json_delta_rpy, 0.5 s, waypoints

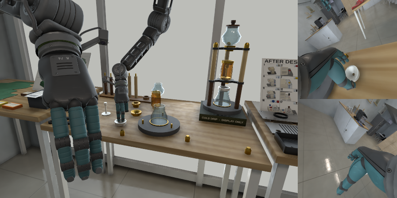R 591 -263 988, 0 0 -100, 100 0 0, 96, tips 15 -12 123, 21 106 124, 4 106 125, -13 107 122. L 68 -37 787, 3 -1 -100, -97 25 -3, 72, tips 15 -4 124, 24 -90 126, 6 -91 125, -10 -40 66. Base. Camera 859 -290 1146, -84 44 -32, 46 89 1

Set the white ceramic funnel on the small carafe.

{"right": {"position": {"x": -0.1, "y": -0.2, "z": -0.1}}, "left": {"position": {"x": 1.7, "y": 0.9, "z": -14.3}, "rotation": {"roll": -0.1, "pitch": 0.1, "yaw": 0.1}, "thumb": {"thumb_x": 0.0, "thumb_y": 0.3, "thumb_z": 0.0}, "index": {"index_x": 0.0, "index_y": -0.2, "index_z": 0.0}, "middle": {"middle_x": 0.0, "middle_y": -0.2, "middle_z": 0.0}, "ring": {"ring_x": 0.0, "ring_y": 0.0, "ring_z": 0.1}}, "base": {"forward": 0.1, "left": 0.0, "turn_left": 0.0}}
